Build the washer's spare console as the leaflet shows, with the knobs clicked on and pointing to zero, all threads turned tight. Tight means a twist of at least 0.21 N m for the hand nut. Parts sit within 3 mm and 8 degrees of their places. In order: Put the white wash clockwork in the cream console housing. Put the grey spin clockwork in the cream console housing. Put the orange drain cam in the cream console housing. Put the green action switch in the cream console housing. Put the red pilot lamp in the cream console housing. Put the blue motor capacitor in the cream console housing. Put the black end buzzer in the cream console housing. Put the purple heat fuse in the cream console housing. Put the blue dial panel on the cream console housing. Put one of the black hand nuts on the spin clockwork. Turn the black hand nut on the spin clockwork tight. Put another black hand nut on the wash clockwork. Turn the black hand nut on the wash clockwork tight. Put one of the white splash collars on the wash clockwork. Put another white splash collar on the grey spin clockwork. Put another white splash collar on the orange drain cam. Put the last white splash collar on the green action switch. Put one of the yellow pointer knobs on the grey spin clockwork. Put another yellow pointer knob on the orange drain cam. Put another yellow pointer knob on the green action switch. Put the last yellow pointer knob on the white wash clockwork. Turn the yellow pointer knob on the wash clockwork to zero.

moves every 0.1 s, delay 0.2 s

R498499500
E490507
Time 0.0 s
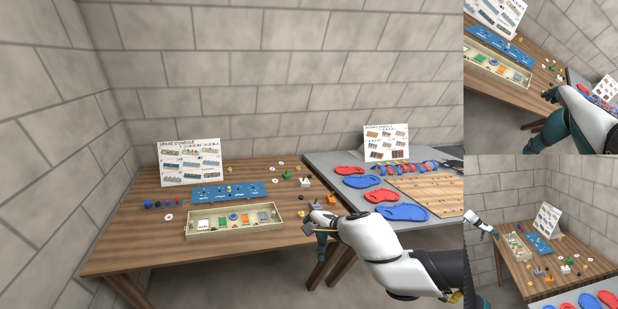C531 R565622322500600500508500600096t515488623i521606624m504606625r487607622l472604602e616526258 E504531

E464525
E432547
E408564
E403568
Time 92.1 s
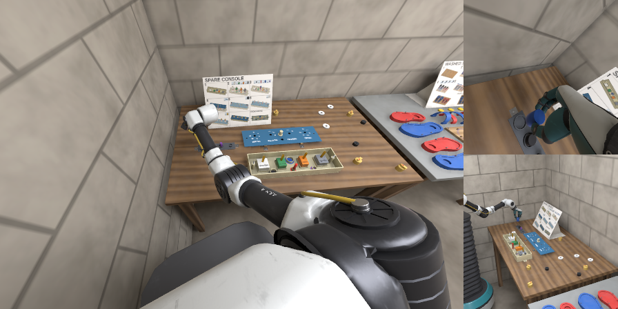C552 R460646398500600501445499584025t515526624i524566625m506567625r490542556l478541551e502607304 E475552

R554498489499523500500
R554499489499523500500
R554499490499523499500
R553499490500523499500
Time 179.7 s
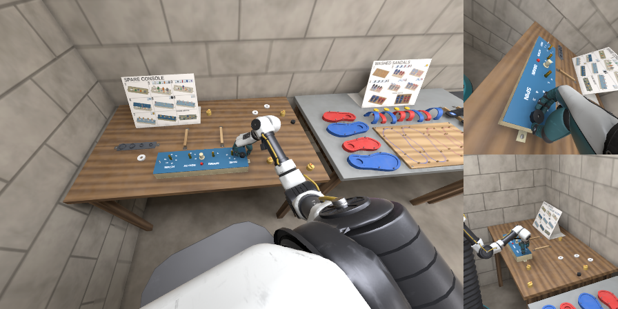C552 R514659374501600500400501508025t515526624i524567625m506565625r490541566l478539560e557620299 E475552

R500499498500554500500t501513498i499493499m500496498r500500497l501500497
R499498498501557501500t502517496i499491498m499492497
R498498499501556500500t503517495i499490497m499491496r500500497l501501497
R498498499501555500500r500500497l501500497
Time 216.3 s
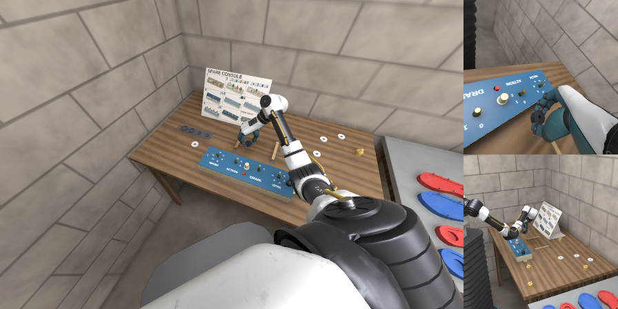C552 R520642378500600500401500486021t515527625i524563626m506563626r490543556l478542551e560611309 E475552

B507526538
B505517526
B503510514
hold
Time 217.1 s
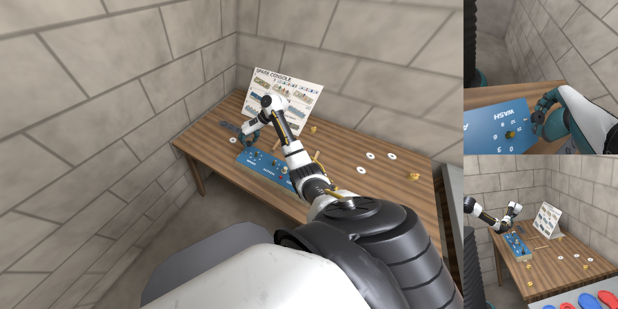C552 R521642378500600500401500486021t515527625i524563626m506563626r490543556l478542551e561611309 E475552

R493498498
R491498498500499500500
R493498498
hold
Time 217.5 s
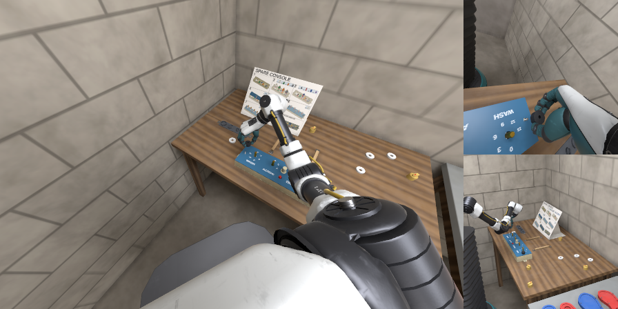C552 R519642378500600500401500486022t515527625i524563626m507564626r490543556l478542551e559611309 E475552

hold
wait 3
R500499498
hold
hold
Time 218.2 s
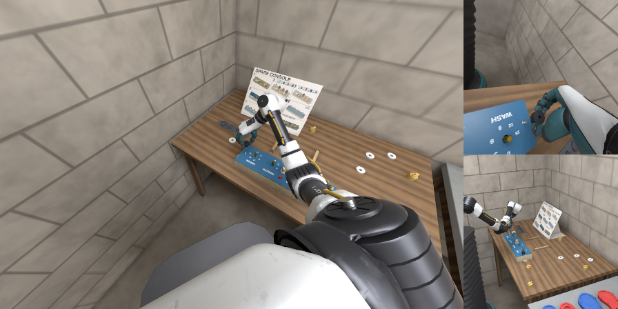C552 R518642378500600500401500486022t515527625i524563626m507564626r490543556l478542551e557611310 E475552

R499498499
hold
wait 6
R499512498
R498525497
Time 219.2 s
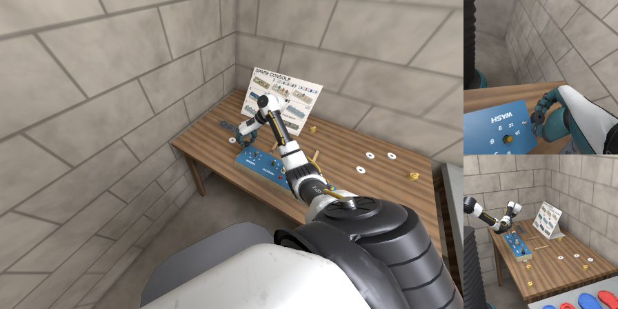C552 R518642378500600500401500486022t515527625i524563626m507564626r490543556l478542551e557611310 E475552

R498529497
R499522499
R500512499
hold
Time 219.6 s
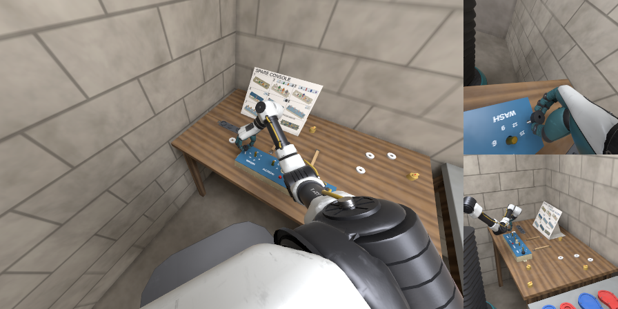C552 R517651378500600500401500486022t515527625i524563626m507564626r490543556l478542551e555613308 E475552

hold
hold
hold
hold
R499500499
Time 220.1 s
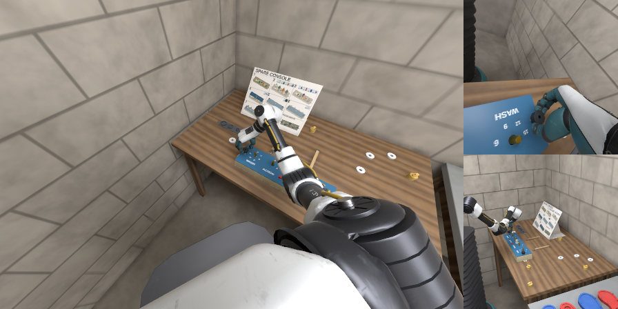C552 R517654378500600500401500486022t515527625i524563626m507564626r490543556l478542551e555614307 E475552

R499503499
R499504499
R500504498
R500505498
R500507499
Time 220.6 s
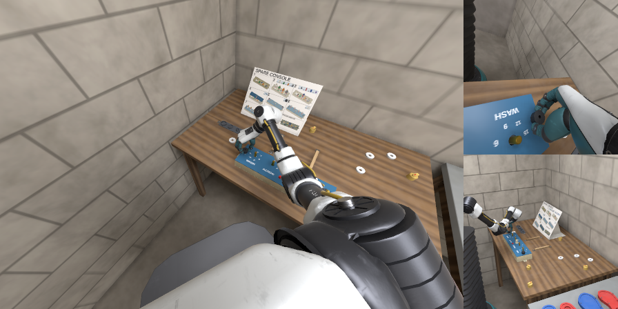C552 R517655378500600500401500486022t515526625i524563626m507564625r490543556l478542551e554614307 E475552

R500498499
R500497499
hold
hold
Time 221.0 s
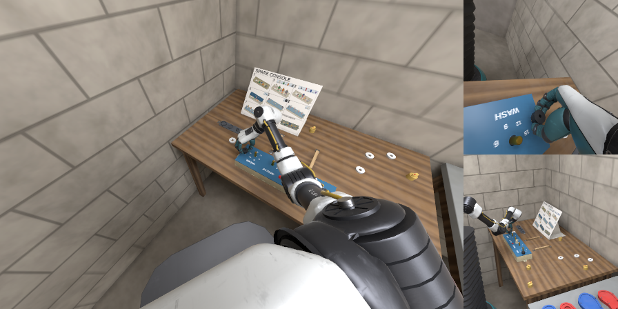C552 R517656378500600500401500486022t515526625i524563626m507563625r490543556l478542551e554614308 E475552

hold
hold
R500499498t502520494i498490497m499492497
R500501498t502521493i498490496m499491497
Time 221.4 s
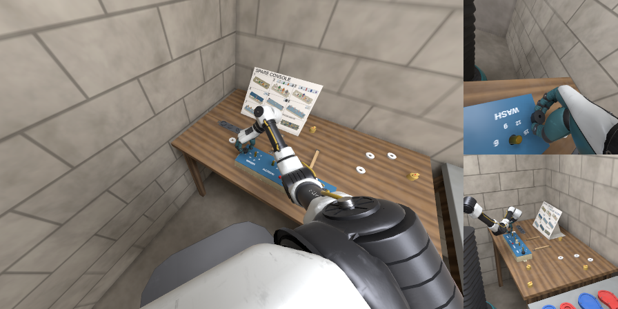C552 R517656378500600500401500486022t515526625i524563626m507563625r490543556l478542551e554614307 E475552

R500502499
R500503499
hold
hold
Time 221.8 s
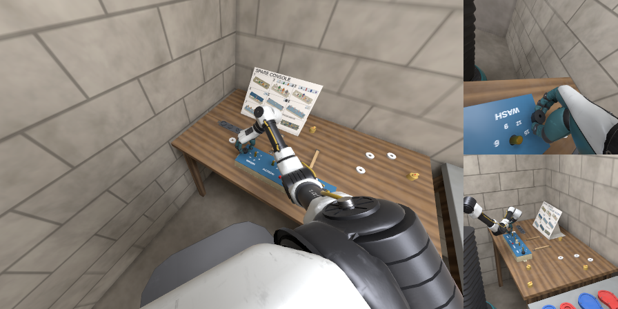C552 R517656378500600500401500486021t515527624i523563625m506564625r490543556l478542551e554614307 E475552

R500501499
R500500499
R500500498
R499500498
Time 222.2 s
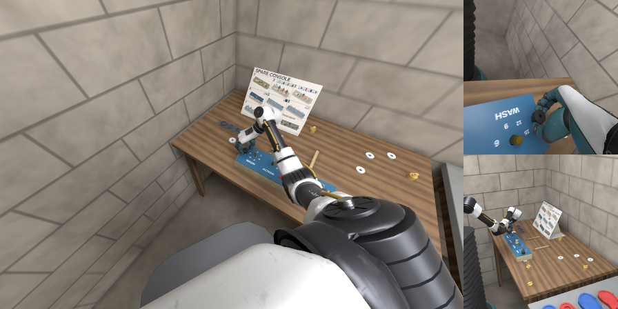C552 R517656378500600500401500486021t515527624i523563625m506564625r490543556l478542551e554614308 E475552

R498498499
R499499499
R499501499
R499501498
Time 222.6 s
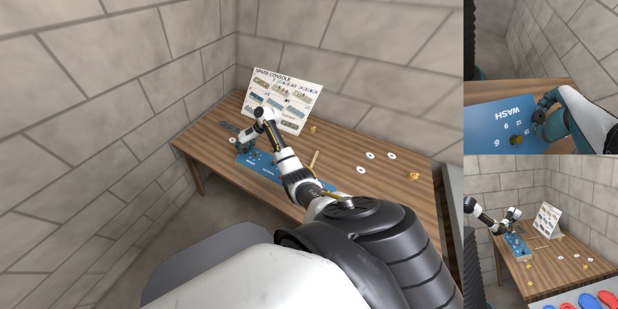C552 R517656378500600500401500486021t515527624i523563625m506564625r490543556l478542551e554614307 E475552

R499500498
R499500498
R500501499
R499501499
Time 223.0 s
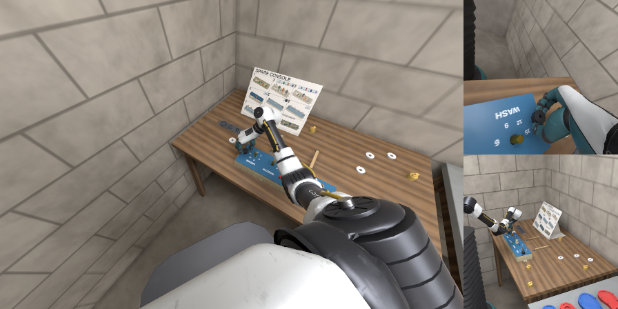C552 R517657378500600500401500486021t515527624i523563625m506563625r490543556l478542551e554614307 E475552

R499501499
R499501498
R499502498
R499502499
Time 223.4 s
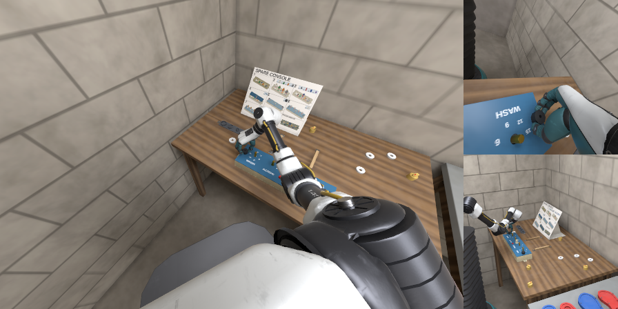C552 R517658378500600500401500486021t515527624i523563625m506563625r490543556l478542551e554614307 E475552

R500502499
R500502498
R500503498
hold
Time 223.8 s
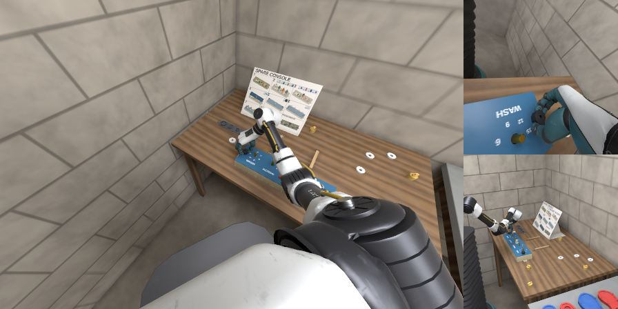C552 R517659378500600500401500486021t515527624i523563625m506563625r490543556l478542551e553614307 E475552

R500503499
R500503499500500501500
R500502499
R499499500
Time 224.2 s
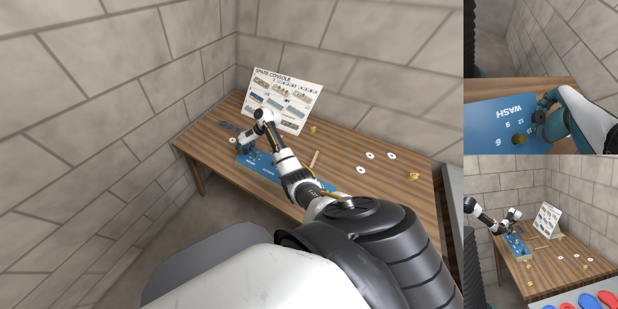C552 R517659378499600500401499485021t515526624i523562625m506562625r490543556l478542551e554615307 E475552

hold
hold
Rt500521494i499491498
hold
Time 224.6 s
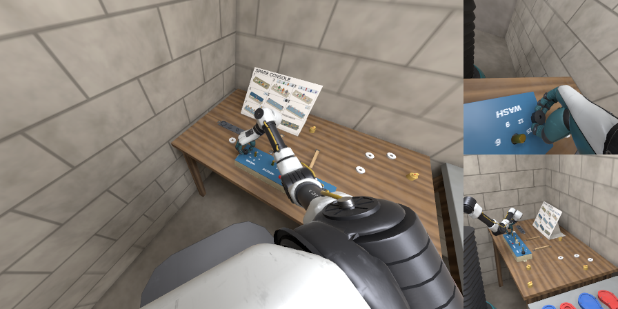C552 R517659378498600500401498485021t515526624i523562625m506562625r490543556l478542551e554614307 E475552

hold
R500498499500514499500
R501497500500535498500
R501497500500550498500
R501497499501555499500
R500497499501555499500
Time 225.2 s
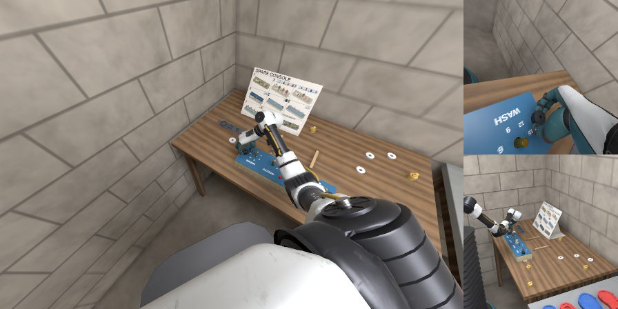C552 R518659378500600500400500508021t514526624i524562625m506563625r490543556l478542551e558617302 E475552

R500497499501553499500
R500497499501553499500t503519494i498491497
R500497499501553499500
R500497499500553499500
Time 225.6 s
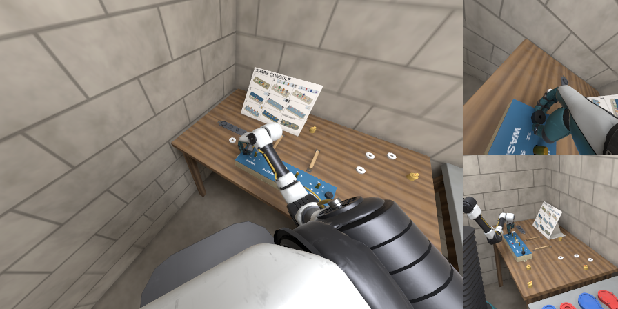C552 R517659378500600500435500576021t513527624i524562626m506564626r490543556l478542551e557626287 E475552

R500497499500555499500
R500497499500557499500
R500497498500558499500
R499497498499559499500
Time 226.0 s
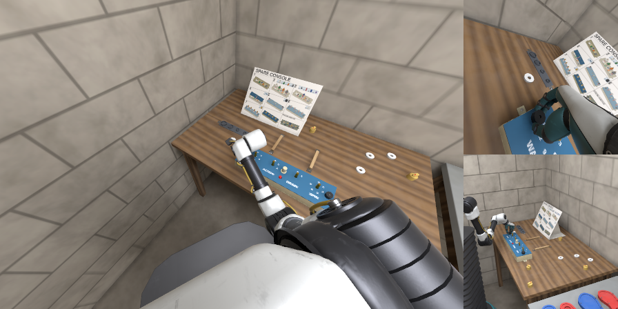C552 R518659379499600500507500600021t514527624i524563626m506564626r490543556l478542551e538631279 E475552

R499497498499557499500
R499497498499558499500
R499497498499558499500
R499497498499555500500t502514496i499493498m500493497
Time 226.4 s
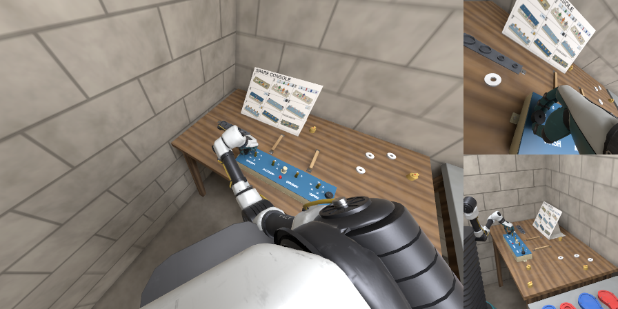C552 R518659379499600501579500562021t514527624i524563626m506564626r490543556l478542551e521626287 E475552

R499496498499537500500t501505499i500498499m500498499
R499496498499516500500t500499500i500501500m500501500
R499497498499501500500t500497500i500503500m500503500
R499497498500492500500t500495500i499505500m500504500
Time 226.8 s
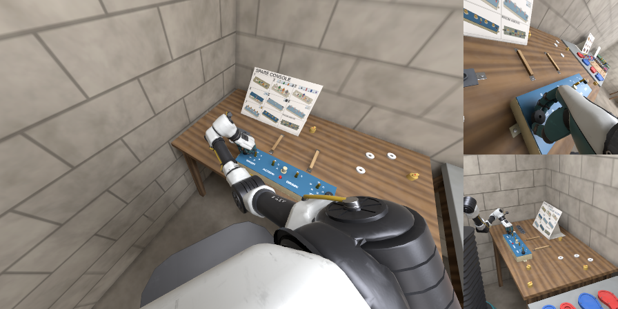C552 R518659378501600501600499495022t514527624i524563626m506564626r490543556l478542551e514616301 E475552

R499498499500472500500
R499499499499452500500t500499500
R500499498499442500500i500502500m500502500r500500501
R500498498500440500500t501501500r500499502l500499501
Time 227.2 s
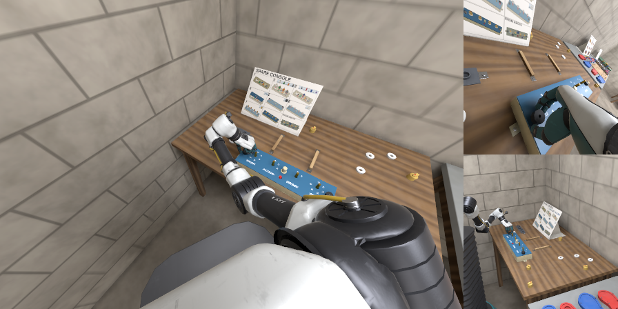C552 R518658379500600501600500502030t514523624i524568626m506568626r490543556l478542551e514618299 E475552

R501498499501441500500t501501500m500501500r500498506l501498505
R500498499501440500500r500499504l500499504
R500498499500440500500r500499506l500499503
R499498500500442500500r500499505l501498503
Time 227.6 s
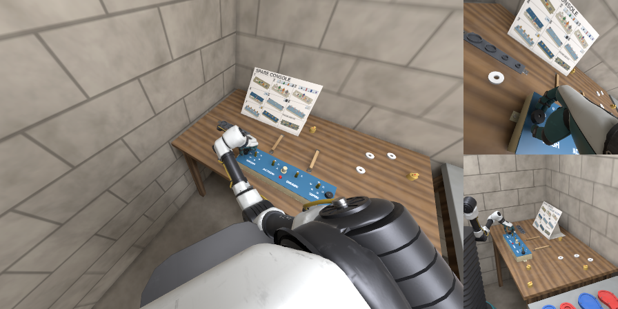C552 R518658379500600499567500574032t514523624i524570626m506570626r490542557l478541552e525628283 E475552

R499499500500444501500l501499503
R499499499500444501500r500500502
R499498499500445501500r500500501l500500501
R499498499500445501500l500500501
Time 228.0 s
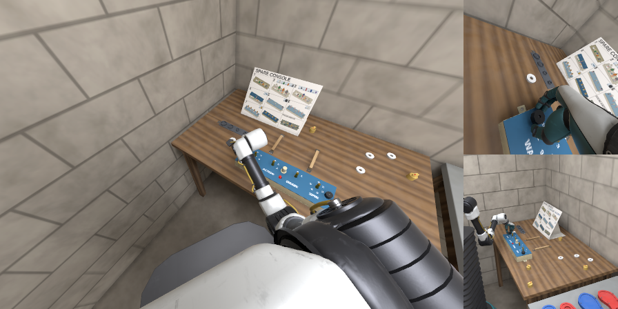C552 R518659379501600500480501598032t515523624i524570626m506570626r490540565l479538557e544630281 E475552

R500498499499445501500t500505500i500494499m500494499l500500501
R500497500499445501500i500494499
R499497500499453501500i500495500m500494500
R499497500499471501500t500499500i500499500m500501500
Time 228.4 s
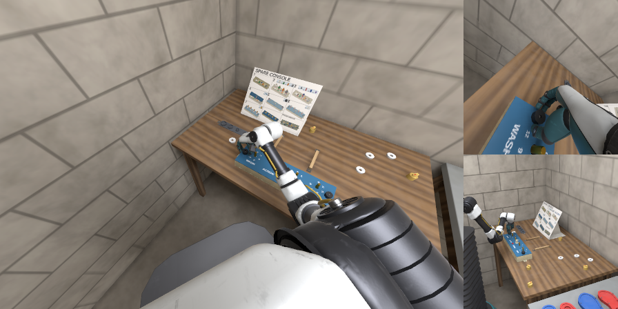C552 R518659378502600500416501554030t515524624i524569625m506569626r490540566l479539559e560623292 E475552

R499497499499497501500t500506498m500499499
R500498498500526501500t501513497i499496499m500496498r500500497l501501498
R500498498500547500500t501510498i499498499m500497499
R499498498500554500500i499497499m500497499r500500497l501501497
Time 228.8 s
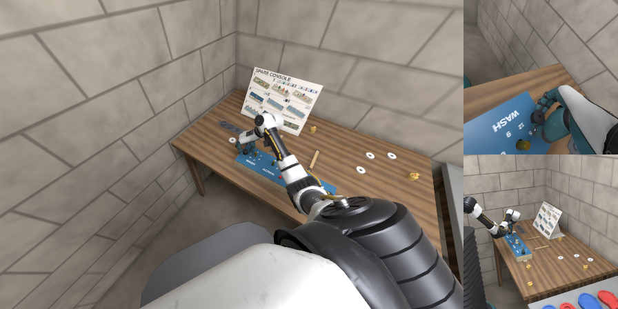C552 R518659378501600500401501516025t515525624i524566625m506566625r490540566l479539559e559618300 E475552

R498498499501556500500t502510497i499495498m500495498r500500497
R498498499501555500500t503512497i499493498m500494498r500500497l500500498
R498498499501554500500t503514496m500493497r500500497l500500498
R498498499501555500500t504516496i499492498r500500497l500500498
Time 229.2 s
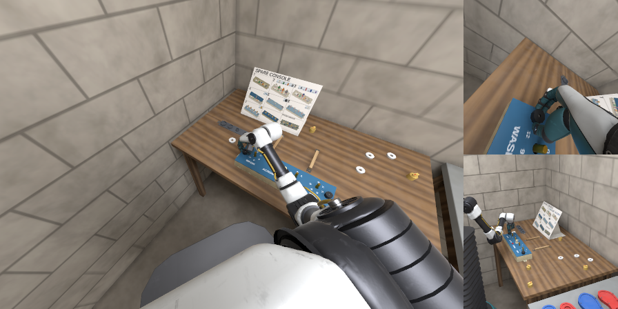C552 R518659379501600499436501577023t514528624i523566625m506565625r490540562l479540556e556626287 E475552

R498498499501558500500t504517495m500492497l500501498
R498498500500559499500r500501498l500501498
R498498500500561499500r500501498l500501498
R498498500500562499500
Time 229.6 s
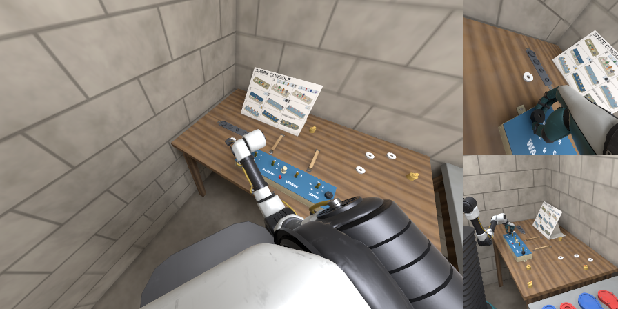C552 R518659378499600500509500600022t514528624i523566625m506565624r490540559l479540553e537631280 E475552

R498498500500562499500
R498497500500562499500r499501499l500501499
R498497501500562499500
R499497500500549499500
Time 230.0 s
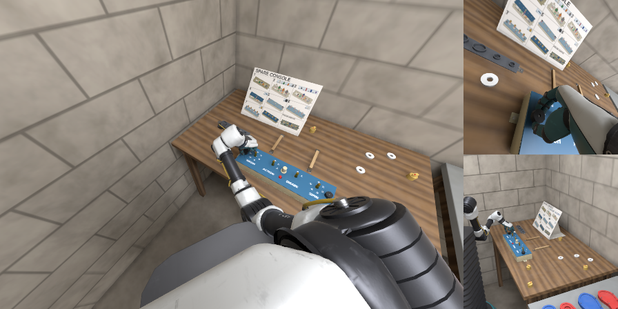C552 R518659379499600500582501557022t514528624i523566625m506565624r490541557l478541551e520625288 E475552

R500496500500526499500r500502499
hold
hold
R500496500501502500500t503512497i499494498m500494498
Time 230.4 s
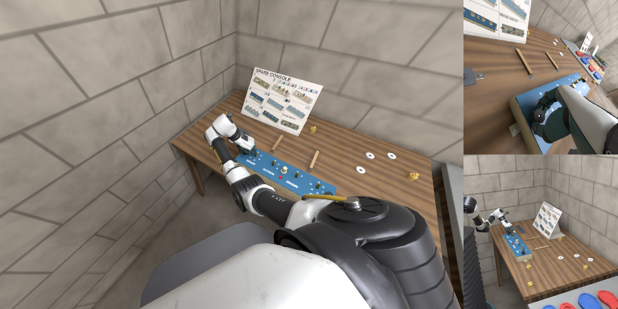C552 R518659378500600500600500495022t514528624i523566625m506565625r490542556l478542551e514615302 E475552

R500496500501503500500t501504499i500498499m500498499
R500496500501500500500t500499500i500501500m500501500r500499500
R500496500500492500500t500498500i500503500m500503500
R499497500500472500500
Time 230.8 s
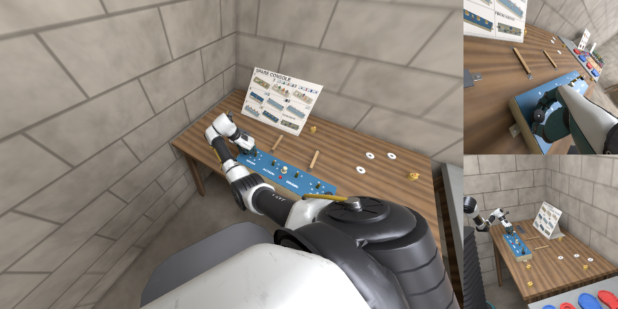C552 R518659378500600500600500492023t514528624i523566625m506565625r490543556l478542551e513615303 E475552

R499499499500453500500i500501500
R500499497500443500500
R500498498500441500500
R500498499501439500500
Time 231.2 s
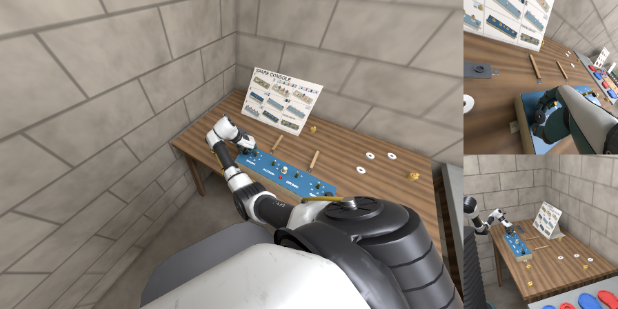C552 R518658379500600500596500529028t514526624i523569625m506568625r490542556l478542551e516621294 E475552

R500498499501440500500
R500499499501442500500
R500499499501442500500
R499499499500443500500
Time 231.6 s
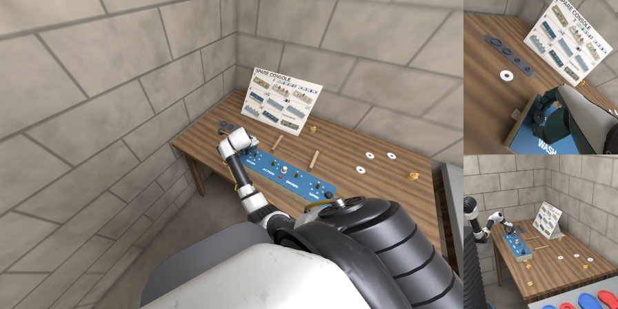C552 R518658379500600500550500587028t514525624i523568625m506568625r490542556l478542551e529630281 E475552

R499498499500445500500
R499498500500446501500
R499499499499446501500
R499499500499445501500t501504501i500497501m500496501r500498510l501497509
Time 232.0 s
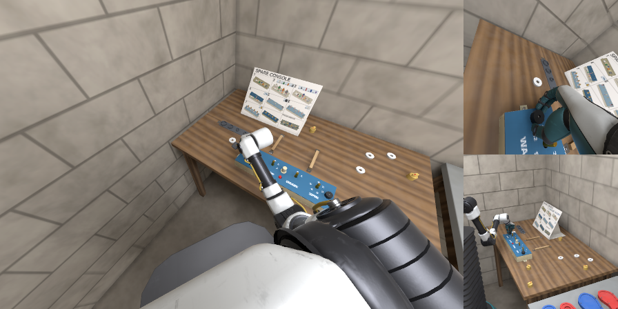C552 R518658379501600501460500592028t514525624i523568625m506568625r490542556l478542551e550629283 E475552

R499498500499445501500t501499501
R500497500499453501500i500496500m500495500r500499508
R500497499499472501500i500494500m500500499
R499498498499497501500t500506499i500498499m500498499
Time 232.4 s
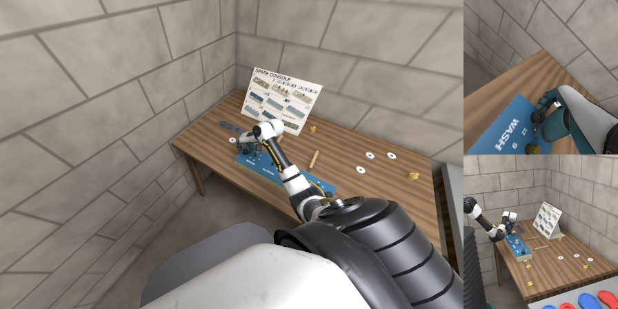C552 R517659379501600501407500537025t515526625i523567626m506566626r490540563l479539558e560621296 E475552

R500498498499526500500t500514497i500495498m500495498r500500499l500500499
R501499498500546500500t501518496i499494498m500493498r500500497l501500497
R500498498500555500500t502513497i499494499
R499498498500556501500t503515496i498493498m499492497r500500497l501500497
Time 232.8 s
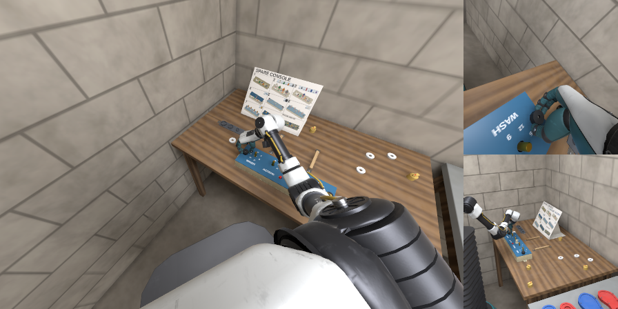C552 R518658378500600500404500529024t514526625i524565625m506565625r490540566l479539559e561619297 E475552

R498498499500555500500t504516495i498491497m499490496r500500497l500500497
R498498499500554500500t504518495i498490497m499489496
R498498499501556500500t504519494r500500497l500500498
R499498499500557499500l500501498
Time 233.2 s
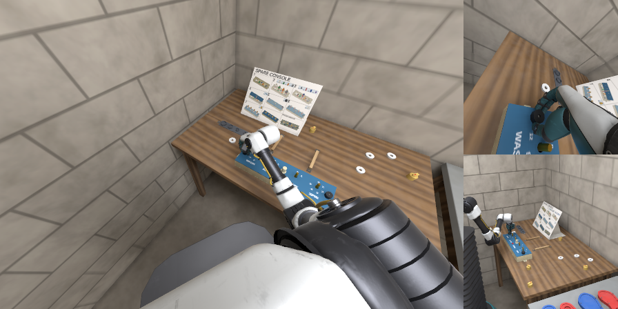C552 R518658379499600500444500583022t514527624i524565626m506565625r490540562l479539556e553628284 E475552

R499498499500559499500r500501497
R498498500500560499500
R498498500500562499500l500501498
R498498500500562500500r500501499
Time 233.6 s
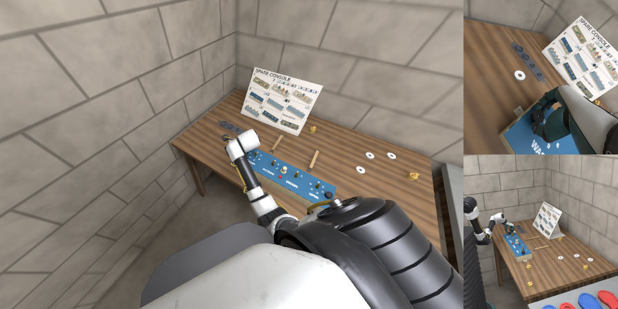C552 R518659379499600500531500595022t515527624i523565625m506564625r490540558l479540553e532630280 E475552

R498498500500562500500
R498498500499561500500
R499497500499550499500t502510498i499495499m500495498
R499497500500527499500t501500500i500499500m500499500
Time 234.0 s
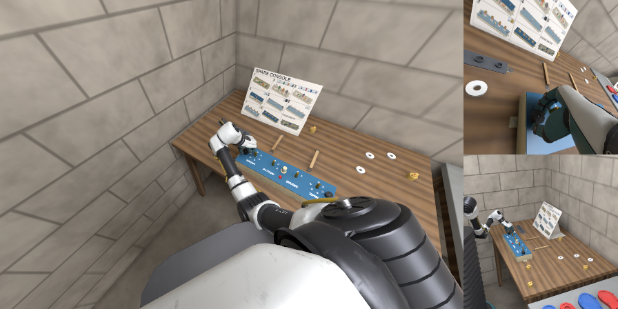C552 R518659379499600501593501537021t514527624i523564625m505564625r490541557l478541551e517623292 E475552

R499497500500508500500t501498500i500502500m500502500
R499497499500498500500t501496500i500504500m500504500
R499497499500483500500i500504500
R499498499500462500500
